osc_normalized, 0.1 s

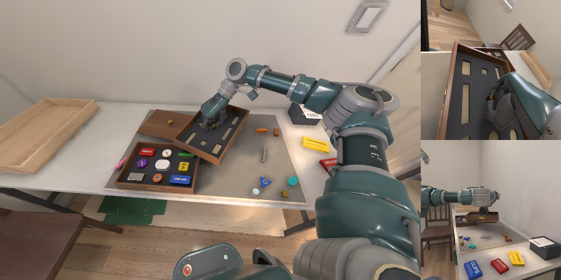R 524 -136 112, 0 -1 -100, -26 96 -1, 4, tips 17 33 106, 18 59 109, 6 45 62, -10 43 56, -22 42 51. Base. Head -14 49. Camera 130 -23 511, 63 -16 -76, -25 -97 0

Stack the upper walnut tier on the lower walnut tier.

[-0.028, 0.091, 0.000, 0.004, -0.001, -0.116, 1.00, 0.000, 0.000, 0.000, 0.000, 0.000, 0.000, 0.000, 0.000, 0.000, 0.000, 0.000, 0.000, 0.000, 0.000, 0.000, 0.000, 0.000, 0.000, 0.000, 0.000]
